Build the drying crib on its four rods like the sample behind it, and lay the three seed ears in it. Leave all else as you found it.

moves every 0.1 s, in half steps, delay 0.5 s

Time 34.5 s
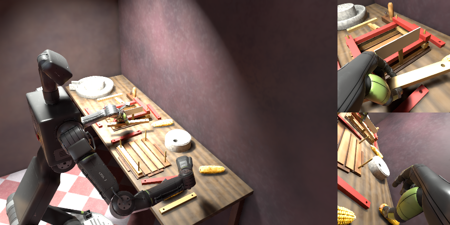C533 R529755514520582553473452583030t515516624i515578625m506544574r490540566l479539560e465725433 L443772640546588512522501403010t515471624i515435625m506456566r490460559l479460553e355758601

R502498496 L554482446498538499500e534492507
L554482446501538498500e537490506
L554482446501536498500e541488506
L560482438498536499500e550486502
L567482432498536499500e559484497
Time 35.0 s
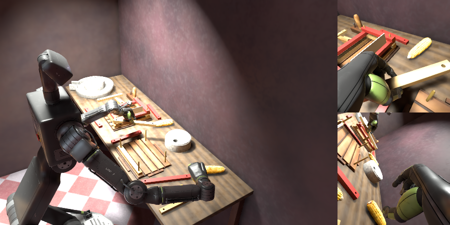C533 R542752505517573566456446572030t515516624i515578625m506544574r490540566l479539560e475722447 L456763628547588495487501401011t515471624i515435625m506455563r490458557l478459552e360756605

L566484434500536500500
L560490442500536500500
L548498454501536498500
L537504464501536498500
L523510475498536499500
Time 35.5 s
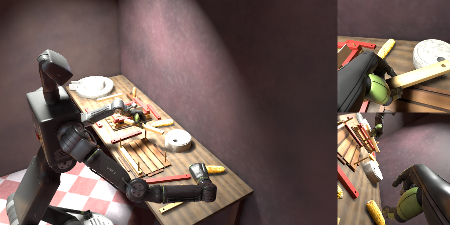C533 R543752505517573566455446571030t515516624i515578625m506544574r490540566l479539560e476722448 L471759612543588478454500411011t515471624i515435625m506455563r490458556l478458551e371753607

L512514488498532499500
L504524497500520500500
L500528500500510500500
L497518501
hold
